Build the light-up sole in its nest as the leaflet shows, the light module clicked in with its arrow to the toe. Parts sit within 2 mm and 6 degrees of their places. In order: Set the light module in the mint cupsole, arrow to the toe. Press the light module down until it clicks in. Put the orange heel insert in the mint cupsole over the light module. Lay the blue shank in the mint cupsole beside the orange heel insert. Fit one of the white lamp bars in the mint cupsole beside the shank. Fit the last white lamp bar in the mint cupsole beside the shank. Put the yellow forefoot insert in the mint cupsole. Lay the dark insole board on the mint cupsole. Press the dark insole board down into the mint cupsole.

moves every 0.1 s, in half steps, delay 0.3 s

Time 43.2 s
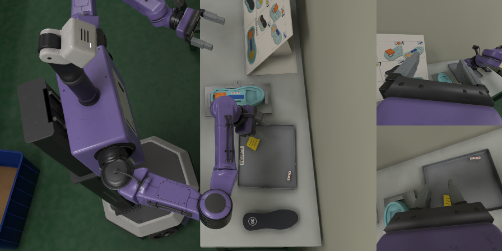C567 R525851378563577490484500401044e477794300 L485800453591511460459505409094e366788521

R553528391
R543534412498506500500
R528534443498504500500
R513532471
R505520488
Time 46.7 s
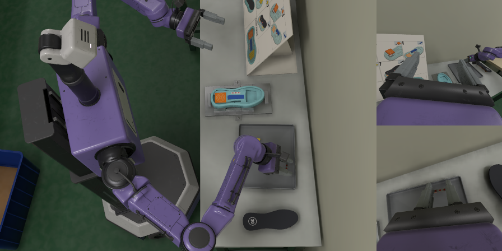C567 R539857353564576492488499401033e467797285 L485800453591511460459505409094e366788521

R460484574500448500500
R460486574500448500500e498506498
R458486574502448500500
R458488574502448500500
R456488574502448500500
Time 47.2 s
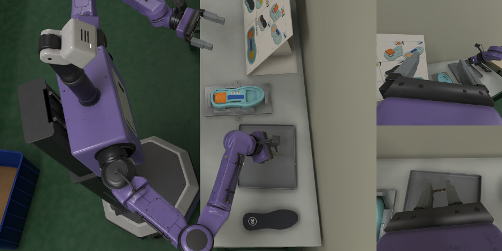C567 R531852368563576515523499403033e466796283 L485800453591511460459505409094e366788521

R458488574502448500500
R456490574502450500500
R456492574500450500500
R454494572500450500500
R454494572500448500500
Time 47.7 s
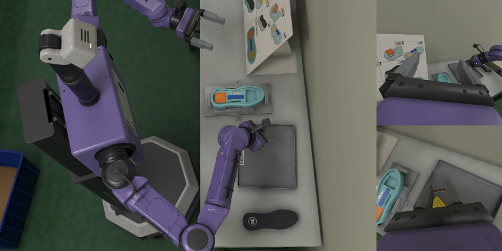C567 R522850383553576537557500418033e467796284 L485800453591511460459505409094e366788521

R454496572502448500500
R454496572502448500500
R455498570502448500500
R453500570500448500500
R453504570500450500500e526512545
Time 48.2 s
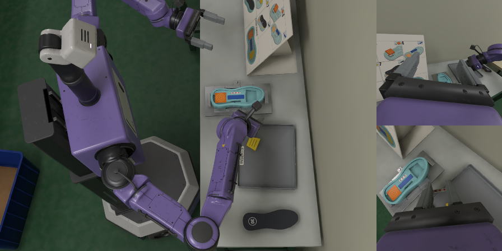C567 R512849400535576555584500446033e471795290 L485800453591511460459505409094e366788521

R453506568500450500500e525514547
R455510566502452500500
R458518560502456500500
R462526554502464500500
R474530538500478500500
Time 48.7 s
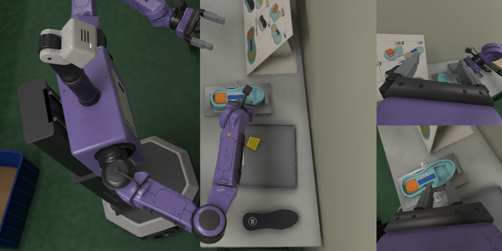C567 R504849413515576563597500476033e476796297 L485800453591511460459505409094e366788521

R484530520500488500500
R493522507
hold
hold
hold
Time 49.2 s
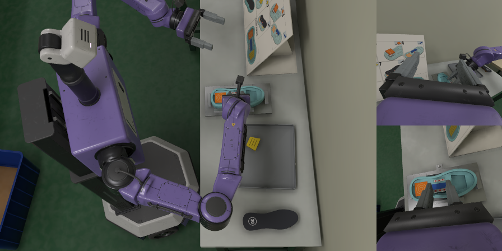C567 R497854423500576565600500499033e479799306 L485800453591511460459505409094e366788521

hold
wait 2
R502506496
R503512494
R503518494500502500500
R500520496
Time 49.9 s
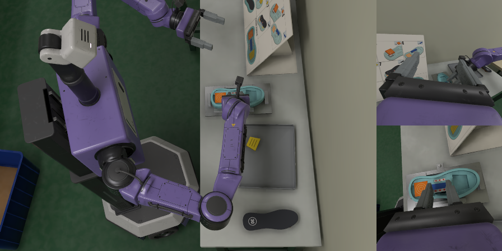C567 R497855423500576565600500500033e479800306 L485800453591511460459505409094e366788521

R500516498
R500512500
R500506500
hold
hold
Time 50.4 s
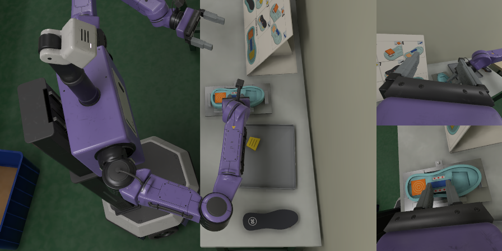C567 R497859422500576565600500499033e479801306 L485800453591511460459505409094e366788521

hold
hold
R500500500500500500510
R500500500500500500507
hold
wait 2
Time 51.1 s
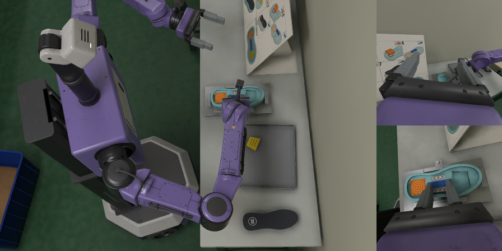C567 R497859422500576565600500499040e479802306 L485800453591511460459505409094e366788521

hold
R503482494498502500500
R505466486494504501500
R514456463486512501500
R520460440478518502500
R529470415470526503500
R535482397465530504513
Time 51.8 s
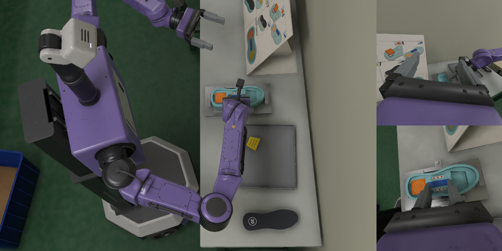C567 R498856421501577564600500498040e479800305 L485800453591511460459505409094e366788521

R538492387463532506500
R538502383461532508500
R536510383461532510500
R534520387463532512500
R530532403467530511500
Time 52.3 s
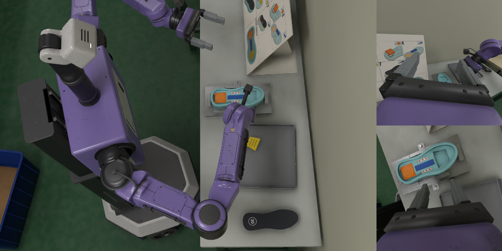C567 R504851400510590543597501477053e476790297 L485800453591511460459505409094e366788521

R522540424473524511500
R513542451481516506500
R507536475
R501524490496504502500e500514498
R500512496
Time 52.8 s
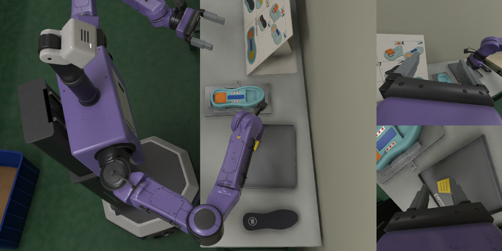C567 R510857383509597522591501460053e474787295 L485800453591511460459505409094e366788521

hold
hold
hold
hold
hold
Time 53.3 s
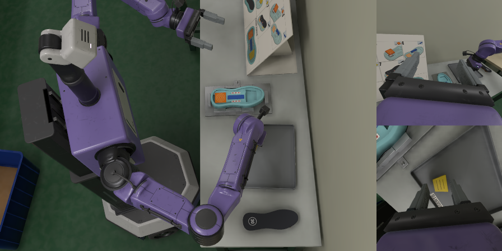C567 R510860381508598519590501457053e474789295 L485800453591511460459505409094e366788521

R502510502
R503520506
R505526507500498500500
R505526507
R504522504
R502518502
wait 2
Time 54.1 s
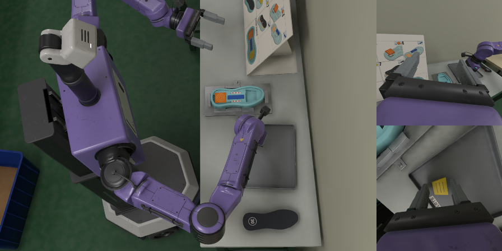C567 R511864382508598519591501458053e475790296 L485800453591511460459505409094e366788521

hold
R498500500500500500481
hold
hold
hold
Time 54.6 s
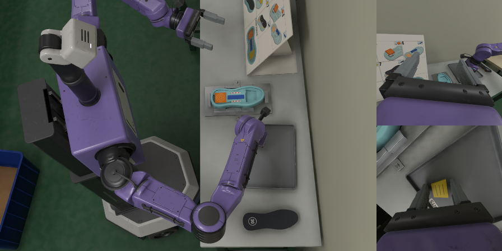C567 R511866382508598519591501458053e475791297 L485800453591511460459505409094e366788521

hold
R500500500500500500496
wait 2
R500484500500504500500
R502468502500508500505
R501460506500518500500
R501464512500530500500
R502470516500540500500
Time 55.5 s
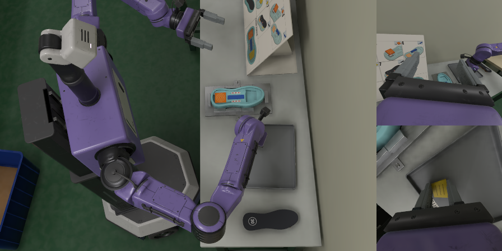C567 R511866382508598519591501458037e475791297 L485800453591511460459505409094e366788521

R502476520500546500500
R504480522500550500500
R502482522500550500500
R504482522498552500500
R502484524498552500500
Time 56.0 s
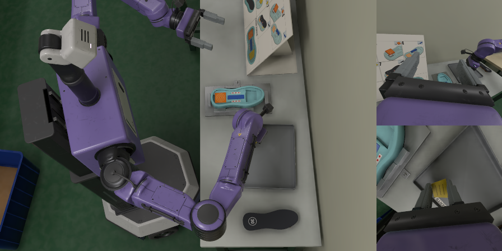C567 R512859385512598516577501437037e476787299 L485800453591511460459505409094e366788521

R502486524500552500500
R502488524500550500500
R502488524500550500500
R501488526500550498500
R501488526500552498500
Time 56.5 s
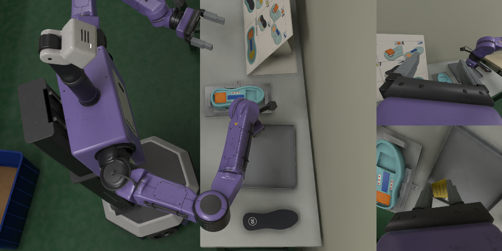C567 R512855389517598511552500415037e478786304 L485800453591511460459505409094e366788521

R501490526500552500500
R499490526500550500500
R501492526500550500500e511502545
R499492526498550500500e510506541
R499494528500552500500e509504545
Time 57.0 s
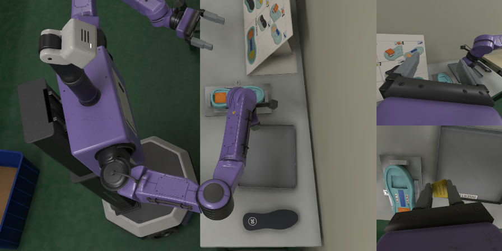C567 R512853394520598504519500402037e481785312 L485800453591511460459505409094e366788521

R499494528500552500500e507502545
R499494528500550500500
R499494526500550500500
R499494526500550500500
R499494526500552500500
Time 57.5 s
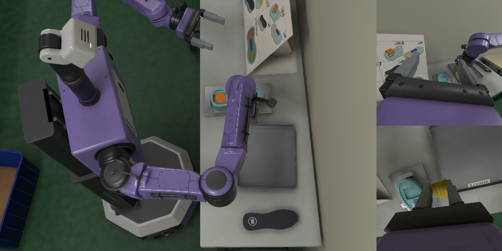C567 R512852400520598496482500402037e483785321 L485800453591511460459505409094e366788521

R499496528500550500500
R499496528498550500500
R499498528498550500500
R499498528500552500500
R497498528500552500500
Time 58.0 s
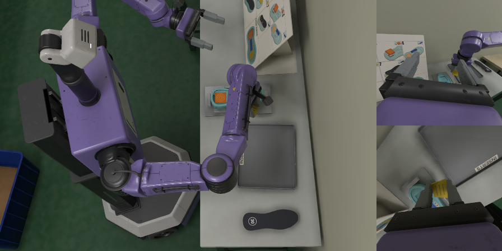C567 R512850405517598489448500414037e484785330 L485800453591511460459505409094e366788521

R497500528500552498500
R497500530500550498500
R499502530500550500500
R499502530500550500500
R497504528500552500500
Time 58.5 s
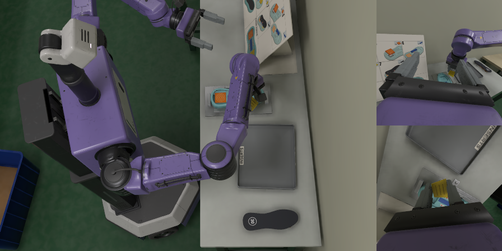C567 R512850412511598483419499442037e483787342 L485800453591511460459505409094e366788521

R497506528500550500500
R497510526500550500500
R497512526500548500500
R498518524500544500500
R498522520500538500500
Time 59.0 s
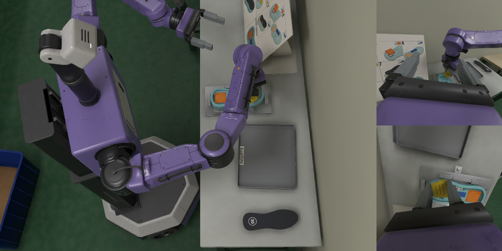C567 R512851417505598480404499471037e482789349 L485800453591511460459505409094e366788521

R499526514500526500500
R499528506
R500520502
hold
hold
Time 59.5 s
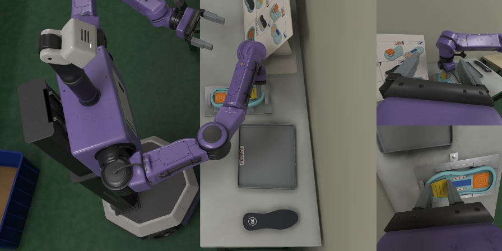C567 R511855422499598479400499501037e480792356 L485800453591511460459505409094e366788521

hold
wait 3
R500504500500500500506
R500508502500498500500
R500512502500496500500
R500512502
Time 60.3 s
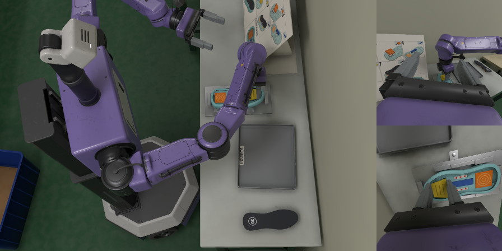C567 R511857422499598479400499503037e480794357 L485800453591511460459505409094e366788521

hold
R500506500
hold
hold
hold
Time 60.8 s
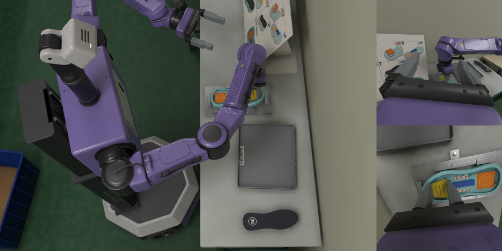C567 R511859422499598479400499501037e480795357 L485800453591511460459505409094e366788521

hold
hold
R500500500500500500510
R500500500500500500507
hold
hold
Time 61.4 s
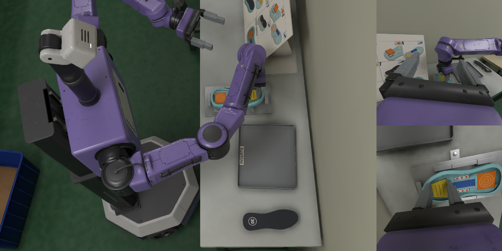C567 R511860422499598479400499501040e480795357 L485800453591511460459505409094e366788521

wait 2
R499486492500498500500
R500472480500496500500
R501464454496488500500
R504466426494478499500
R502474404490466499500
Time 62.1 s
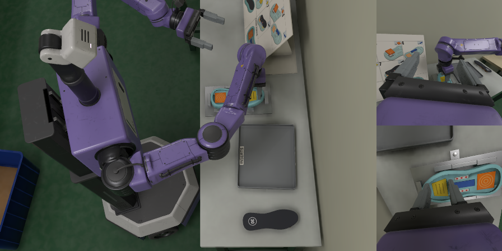C567 R511859422499598479400499500044e480795357 L485800453591511460459505409094e366788521

R505478394488458499528
R503484390486456499500
R504486388486454497500
R506490388486454497500
R506492386486452497500
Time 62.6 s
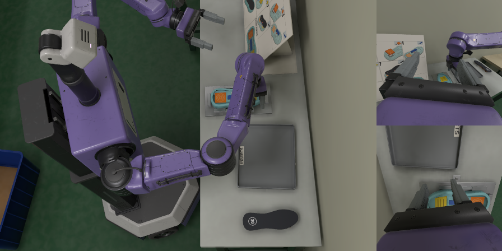C567 R512852404506596474402500478072e484788339 L485800453591511460459505409094e366788521

R506494388486454495500
R506494388487452493500
R506494388487454493500
R508494388487454493500
R507496390489454491500
